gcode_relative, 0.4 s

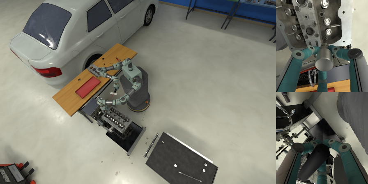R 330 -47 925, 21 3 -98, -59 80 -11, 4, tips 0 -10 146, 9 5 147, -9 5 147. L 656 192 995, 9 6 -99, 79 60 11, 14, tips 0 23 145, 11 -5 146, -10 -4 145. Base. Camera 550 1016 2515, -25 -43 -87, -78 62 -9

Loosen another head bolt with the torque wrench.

T1 G91 G1 X2.1 Y0.3 Z-7.0 A-0.4 B-0.3 C-0.4 S1.7
T2 G91 G1 X3.1 Y0.4 Z-6.6 A-0.4 B-0.3 C-0.4 S26.0
